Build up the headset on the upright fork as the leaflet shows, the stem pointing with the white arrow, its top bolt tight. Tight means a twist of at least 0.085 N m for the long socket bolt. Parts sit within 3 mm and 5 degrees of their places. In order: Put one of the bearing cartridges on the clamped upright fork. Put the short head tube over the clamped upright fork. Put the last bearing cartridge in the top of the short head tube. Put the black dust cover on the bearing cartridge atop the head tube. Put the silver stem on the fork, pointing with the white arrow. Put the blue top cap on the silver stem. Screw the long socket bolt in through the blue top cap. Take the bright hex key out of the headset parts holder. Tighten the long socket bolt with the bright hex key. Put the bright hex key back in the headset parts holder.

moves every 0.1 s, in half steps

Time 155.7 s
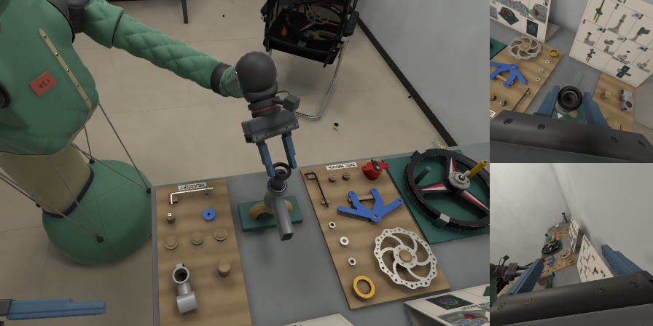C553 R472581254597523510507516401110e426523366 L528638349531569435410500457045e491679480

L499510503497502499500
L499516503
L499524503
L498530501e487526502
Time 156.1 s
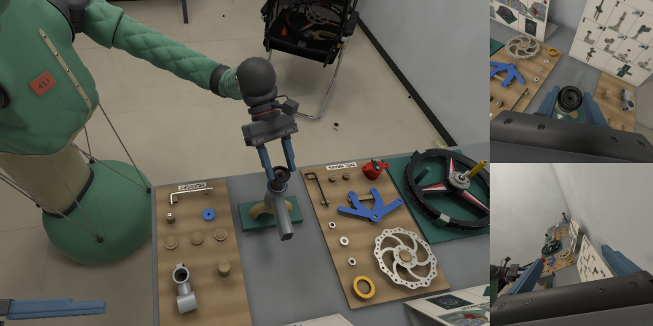C553 R472581254597523510507516401110e426523366 L528641349531568434409500458045e490682481

L498540501e485530501
L499536503
L499526503
L499516503
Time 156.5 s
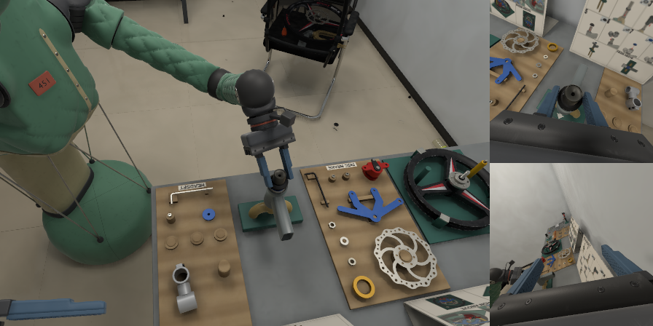C553 R472581254597523510507516401110e426523366 L528649349531569434409500458045e488687482

L499510503
L499504503
hold
hold
hold
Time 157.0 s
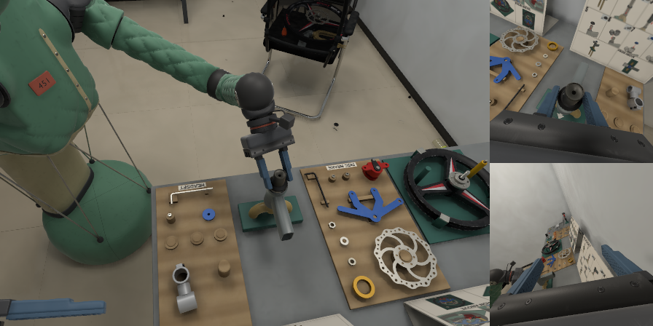C553 R472581254597523510507516401110e426523366 L528651349531569434409500458045e487688483

L499500503500500500519
hold
hold
hold
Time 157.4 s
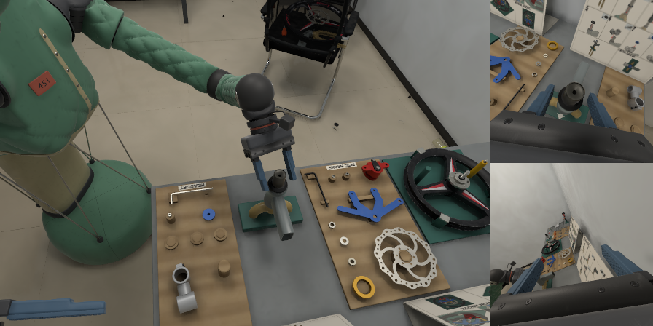C553 R472581254597523510507516401110e426523366 L529651349531569434409500458064e487688483

hold
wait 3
L496490502502504499500
L496484502503510496500
L496474502503518492500
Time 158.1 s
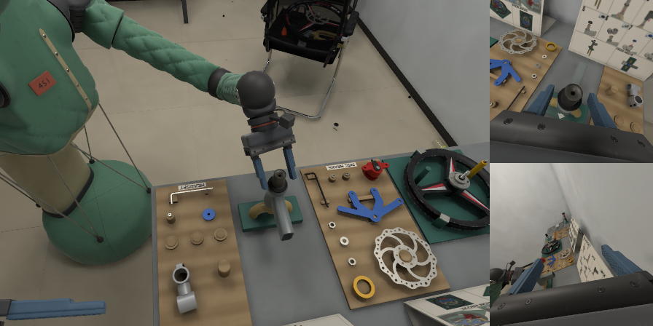C553 R472581254597523510507516401110e426523366 L528650349529569434407502462064e488687483

L496464502504528489500
L494452501505538487500
L490444498506548481500
L484446494507556479500e519454489
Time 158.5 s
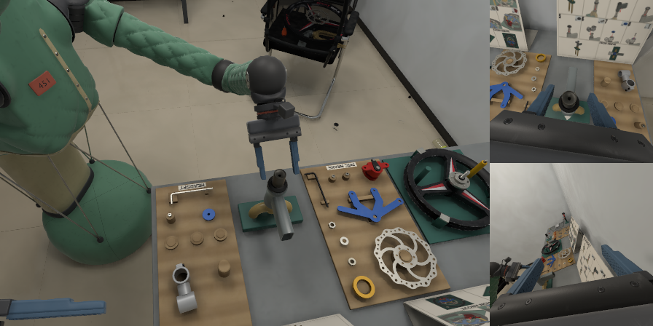C553 R472581254597523510507516401110e426523366 L527640348516569430401515492064e492678484

L478454491509562478500e515458481
L470472484509564478500e512464474
L463488478508562476500e508470471
L455508471508562476500e502480468
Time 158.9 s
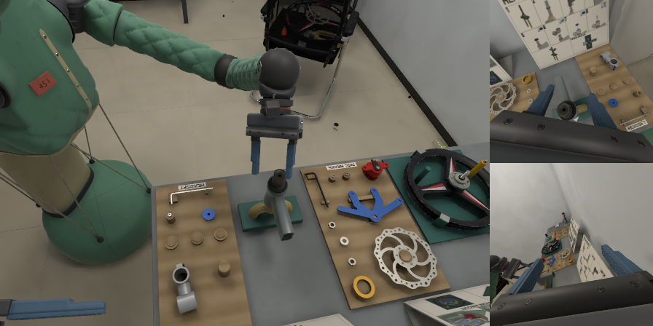C553 R472581254597523510507516401110e426523366 L522636345498573431410528532064e495670480

L448520467509562478500e499484461
L444530463509564478500e497488457
L445534465508562476500e497488453
L445532465508562476500e495486449
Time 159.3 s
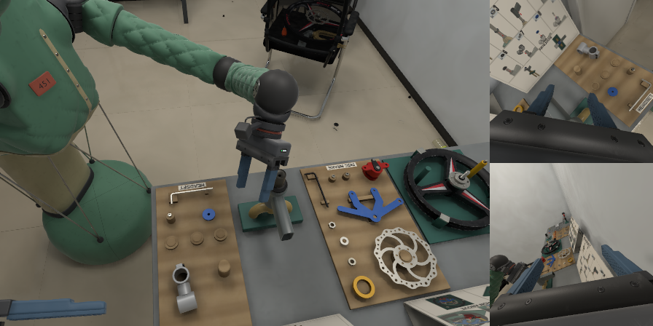C553 R472581254597523510507516401110e426523366 L509643336480580443444539573064e495667472

L445532465510562475500e494480443
L447532464511562477500
L450534466509562478500
L448532467508564476500
